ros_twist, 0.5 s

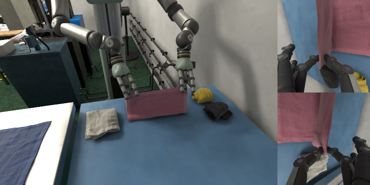R 690 40 965, 58 14 -80, 78 18 60, 0, tips 0 -7 145, 23 78 145, 0 10 148, -23 78 145. L 709 305 966, 58 -15 -80, -77 20 -60, 0, tips 0 8 145, 23 -78 145, 0 -9 147, -23 -78 145. Base. Camera 1197 2 1378, -77 14 -62, 20 98 -2

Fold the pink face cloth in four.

right_twist: {linear: {x: -0.065, y: 0.002, z: -0.035}, angular: {x: 0.02, y: -0.03, z: 0.00}}
right_gripper: {position: 0.000}
right_thumb: {thumb_x: 0.000, thumb_y: 0.000, thumb_z: 0.000}
right_index: {index_x: 0.000, index_y: 0.000, index_z: 0.000}
right_middle: {middle_x: 0.000, middle_y: 0.000, middle_z: 0.000}
right_ring: {ring_x: 0.000, ring_y: 0.000, ring_z: 0.000}
left_twist: {linear: {x: -0.061, y: 0.003, z: -0.035}, angular: {x: 0.00, y: -0.02, z: 0.00}}
left_gripper: {position: 0.000}
left_thumb: {thumb_x: 0.000, thumb_y: 0.000, thumb_z: 0.000}
left_index: {index_x: 0.000, index_y: 0.000, index_z: 0.000}
left_middle: {middle_x: 0.000, middle_y: 0.000, middle_z: 0.000}
left_ring: {ring_x: 0.000, ring_y: 0.000, ring_z: 0.000}
cmd_vel: {linear: {x: 0.000, y: 0.000}, angular: {z: 0.000}}
